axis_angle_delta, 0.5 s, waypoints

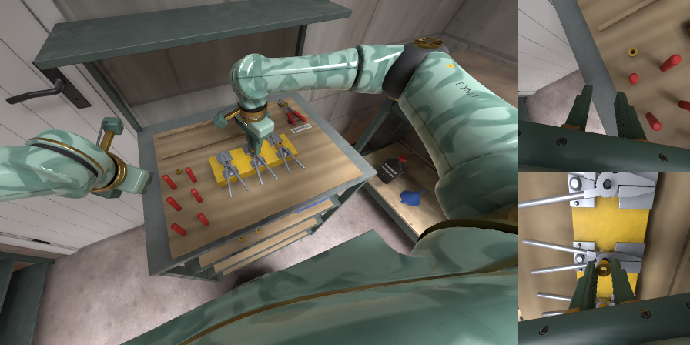R 492 -141 87, 0 -1 -100, 95 31 0, 19. L 473 168 121, 50 3 -87, -51 -80 -32, 30. Base. Camera 156 -26 482, 52 -20 -83, -36 -93 0

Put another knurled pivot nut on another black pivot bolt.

right position: 0.1 0.1 -1.2; rotation: 0.96 -0.29 0.03 0.5; gripper: 0.0
left position: 0.0 0.0 0.0
